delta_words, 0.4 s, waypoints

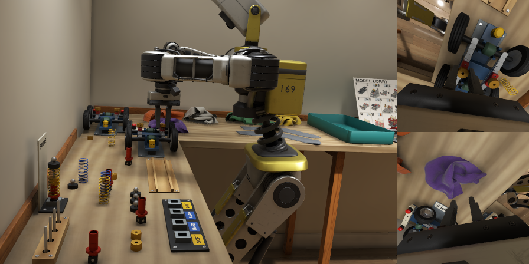R -115 233 1787, 0 100 0, 85 0 -53, 29. L -111 293 1474, 0 100 0, -95 0 -32, 23. Base. Camera 384, 1 21 98, 100 -7 0

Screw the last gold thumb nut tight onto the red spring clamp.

R right 0 L cw 55 close 23
